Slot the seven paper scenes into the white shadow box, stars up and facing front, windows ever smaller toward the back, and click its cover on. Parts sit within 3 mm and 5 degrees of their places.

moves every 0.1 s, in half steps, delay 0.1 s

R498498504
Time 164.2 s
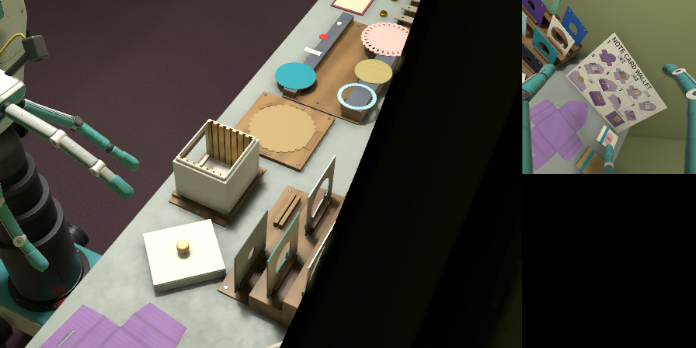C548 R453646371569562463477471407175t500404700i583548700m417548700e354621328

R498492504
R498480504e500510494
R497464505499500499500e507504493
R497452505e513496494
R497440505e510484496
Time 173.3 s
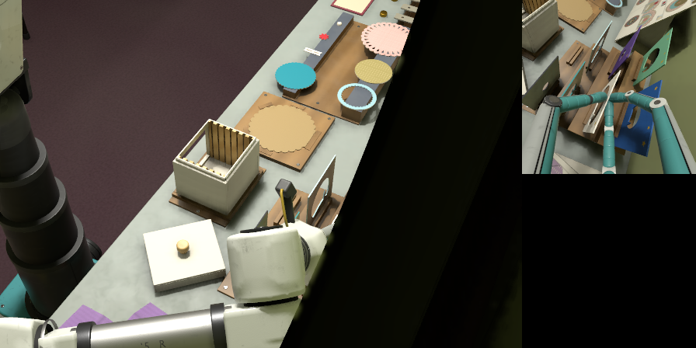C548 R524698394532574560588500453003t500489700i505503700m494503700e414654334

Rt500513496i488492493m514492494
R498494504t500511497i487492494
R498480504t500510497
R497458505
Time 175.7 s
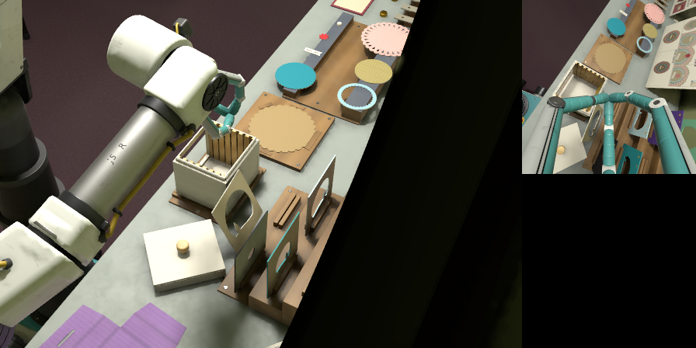C548 R488679445529581551588499452000t500494700i504503700m495503700e423644335

R489516499496500488500
R479536494492500478500t500502498i496497498m505497497
R467556488489500468500t500495499i503502499m497502499
R463564486487500462500t500489500i510506500m490506500
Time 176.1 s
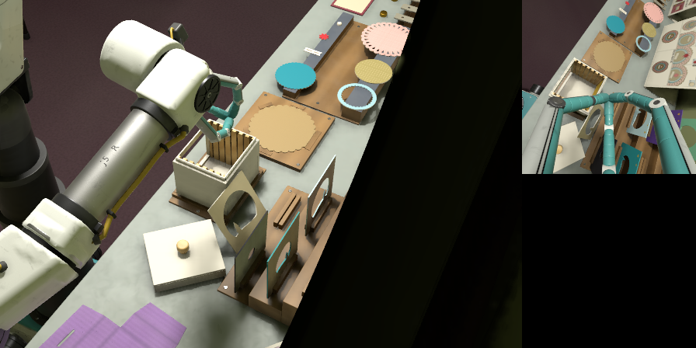C548 R487682444534580550588493452000t500494700i505503700m495503700e420645333

R462570485484500459500t500488500i511507500m489507500
R462570485486498457500
R461572483486498457500t500497500i504502500
R463570483486498460500
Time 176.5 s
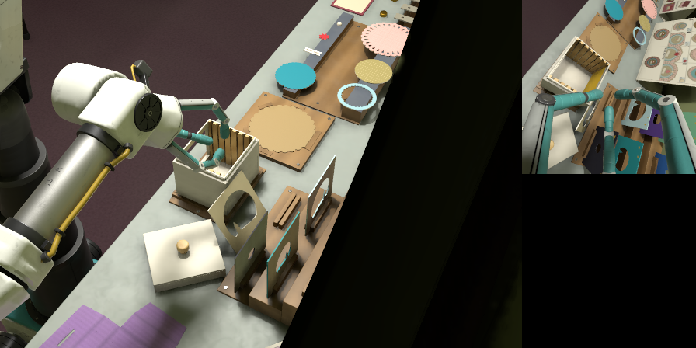C548 R482693441552573544583468454023t500481699i515509699m485509699e407652329

R471566487487500464500
R483560488489500470500
R496556488493500482500
R506550488
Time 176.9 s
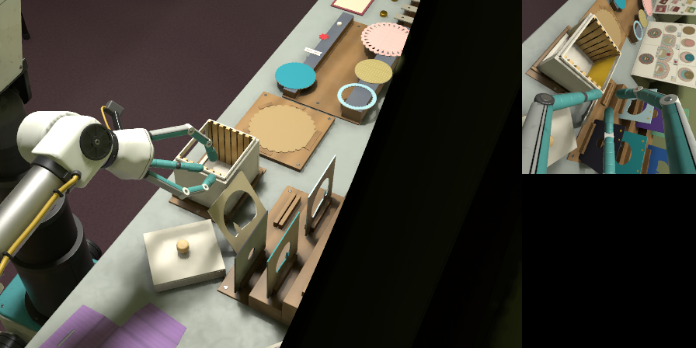C548 R478705437567562539574447458025t500481699i516510699m484510699e392659328

R514546489
R516540492499500498500
R512528496
hold
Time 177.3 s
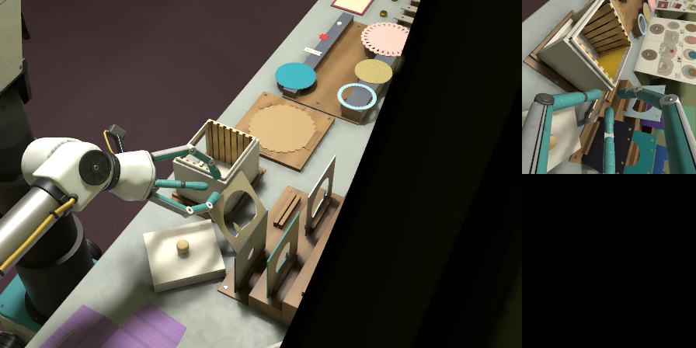C548 R480713435570560539572444459025t500481699i516510699m484510699e388662328

hold
hold
R504506499501502502500t500502500i498499500m502499500
R510512497503502503500t500503499i496497499m504498499
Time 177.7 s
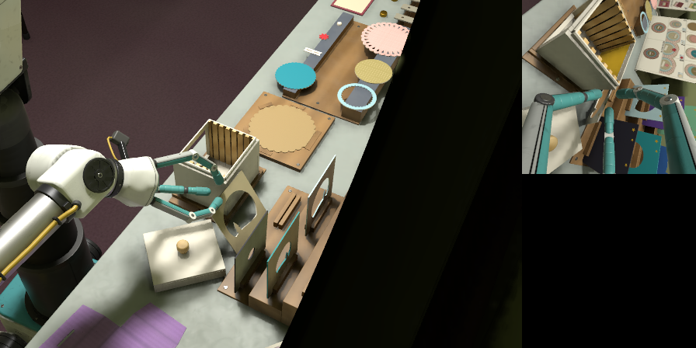C548 R480715434570560539571443459025t500481699i516510699m484510699e387662328

R512516496t500507498i491494497m509494497
R512516496t500504500i497498500m503498500
R509516495t500502501i498499501m502499501
R507514497t500501502i499500502m496502502
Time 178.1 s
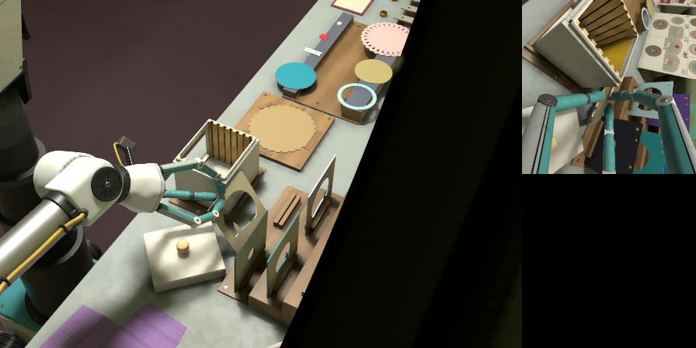C548 R482718433569561539572445458012t500487699i510506698m490506698e388663329

R504508499t500504501i497499501
Rt500505500i496498500
Rt500506500i495497500
Rt500506500i495496500
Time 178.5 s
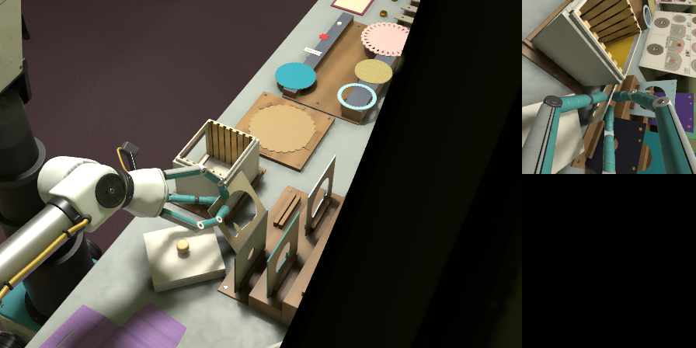C548 R483720432569561539572445458010t500491700i508506700m487508700e388663329

Rt500505500i495496500
Rt500503499i496497498m504498499
Rt500506497i492493495m509495497
Rt500510495i487490493m514492495
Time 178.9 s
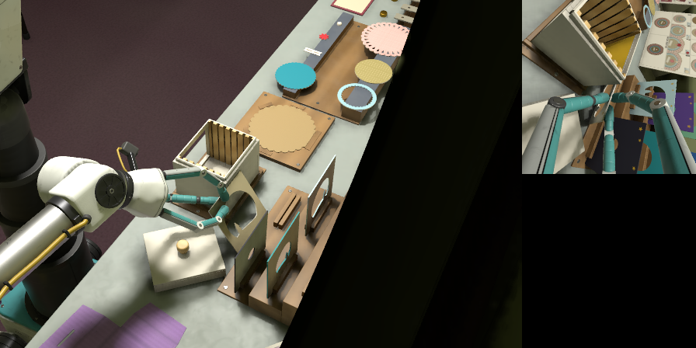C548 R483720432569561539572445458005t500494700i505505700m488507699e388663329

Rt500511495
R501496502500500503500t500512495i488489494m507494497
R509486498505498509500i489489494
R518474493508496516500t500511496i488490494m509494496
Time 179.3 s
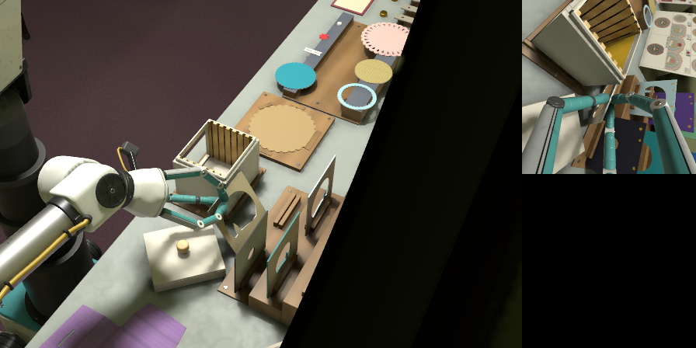C548 R483720432569561539572446458000t500495699i503505699m493505698e388663329

R522462490513494523500
R521454491515494524500
R519434495516496529500
R516412500517498530500
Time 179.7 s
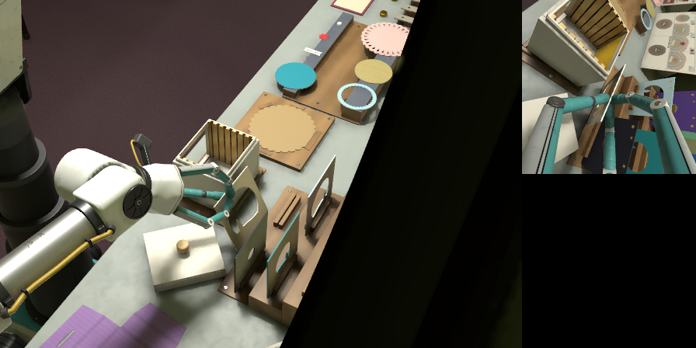C548 R486714431559567545580459456000t500495699i503505699m494505698e393654326

R515392506518498535500e539428484
R513382507522500536500e534432488
R512380511522500539500
R508386519520500538500
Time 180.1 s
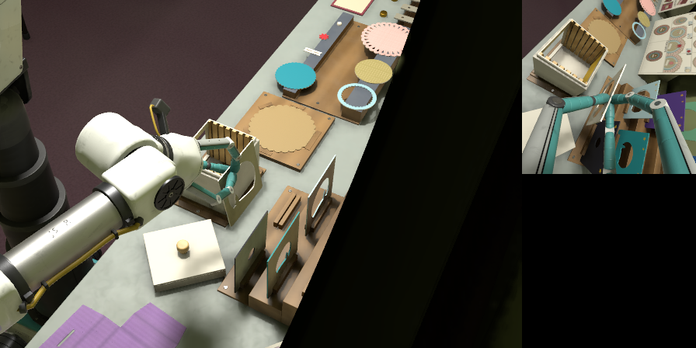C548 R488696431544572553586482453000t500495699i503505699m494505698e401642323

R495412551510498531500
R483442584499500521500
R470470609489500514500
R462484616485500510500
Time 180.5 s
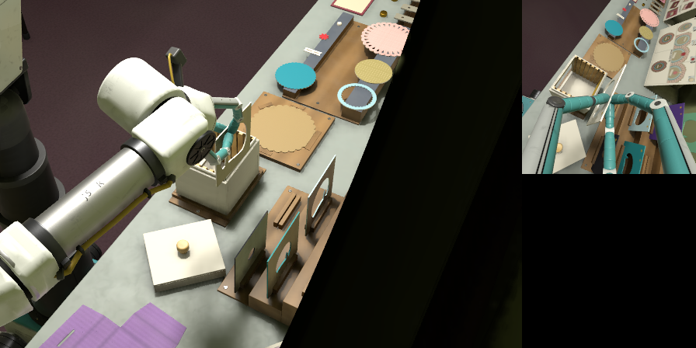C548 R486682441531576557588500452000t500495699i503505699m494505698e412635326

R449492606487500506500e592470557
R440498588491500505500e567478544
R434504564
R438506545
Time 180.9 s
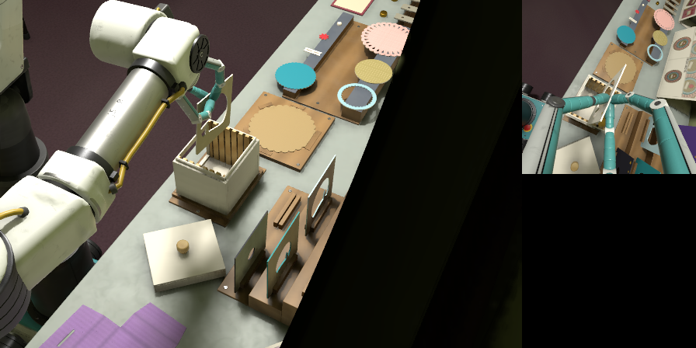C548 R477681458528582551588500452000t500495699i503505699m494505698e430630336

R459504526
R479500512
hold
hold
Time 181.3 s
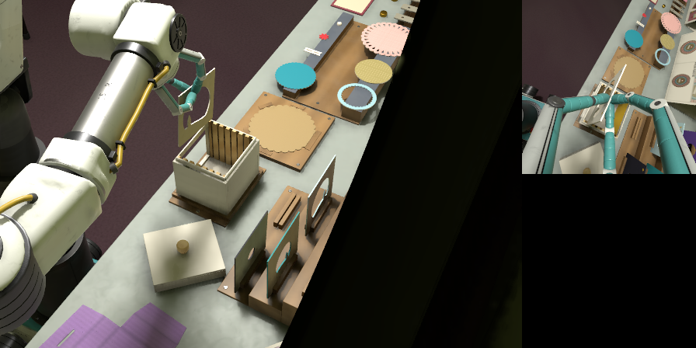C548 R471682462527582551588500452000t500495699i503505699m494505698e433630339

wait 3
R498500504
hold
hold
R498504504500498500500
R497508505499494498500
R498520504
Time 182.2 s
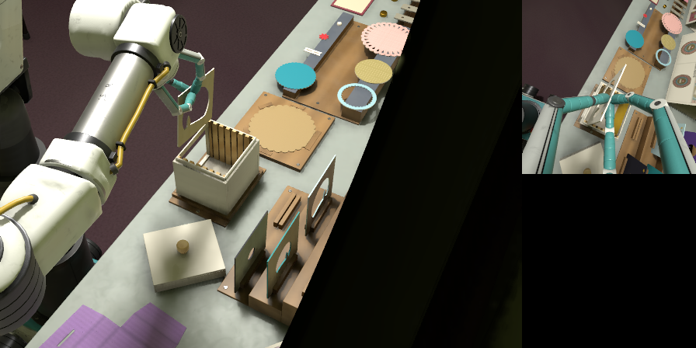C548 R470683462527582551588500453000t500495699i503505699m494505698e433630339

R498530504
R499528506
R502520506
R502510509502500499500
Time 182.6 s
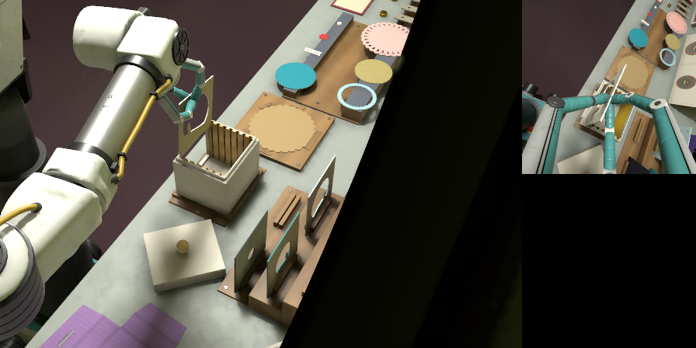C548 R470687462526582551589500455000t500495699i503505699m494505698e433633339

R501508507507500497500
R493512495516500492500
R488522482521500488500
R484536477518500490500
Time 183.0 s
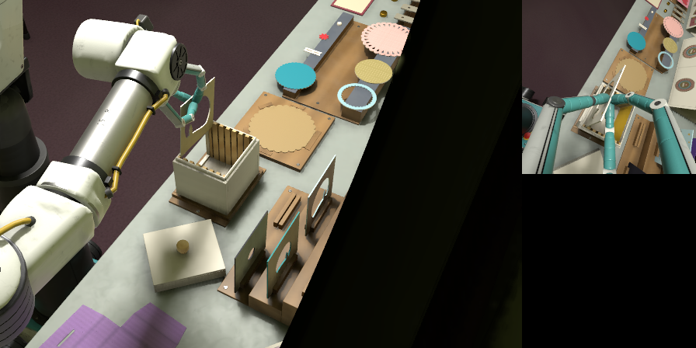C548 R471689463529578556589500455000t500495699i503505699m494505698e430636337

R487550484
R496576495
R501598502i489489494
R500592503e478540502
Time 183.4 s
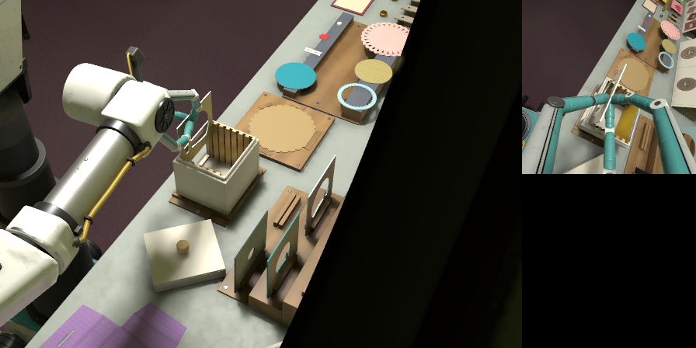C548 R469700460531573561589500455000t500495699i503505699m494505698e419644332

R497564503t500509497i491491496m506495497
R497532503t500503499i497497499m502498499
Rt500499500i501500500m499500500
R500502503t500499500i501501500m499501500
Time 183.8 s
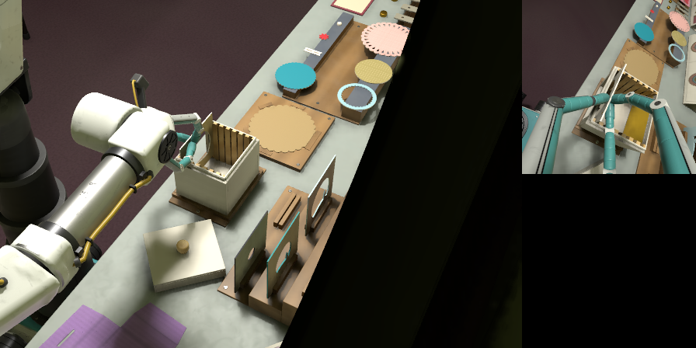C548 R469711460531573561589500455001t500494699i503505699m493505698e416650333

Rt500498500i502501500m498501500
hold
hold
Rm501499500
Rm502498500
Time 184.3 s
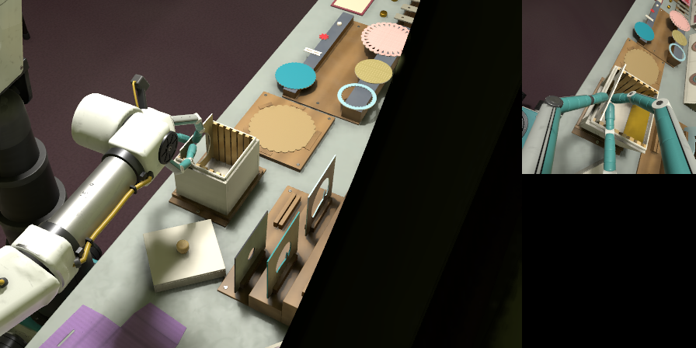C548 R469711460531573561589500455006t500492699i505507699m491507698e416650333

Rt500498500i503500500m502498501
Rm500499501
Rt500498500
Rm500499500
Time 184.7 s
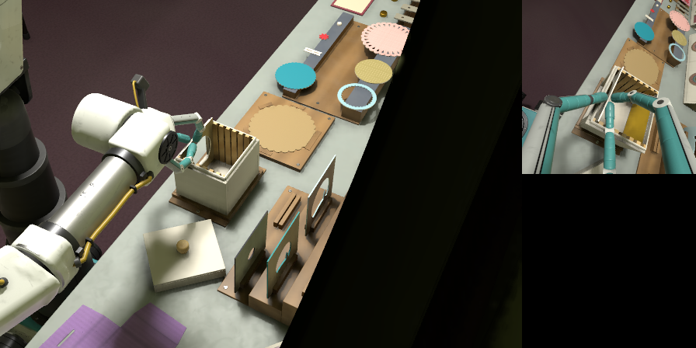C548 R469711460531573561589500455007t500490699i508506700m493506699e416650333

hold
R500496503t500498500i502501500m498500500
R503474500t500492500i507503500m491504500
R513452497i507503500m489504500
R545444482m493503501
R577452468502502499500m498501501
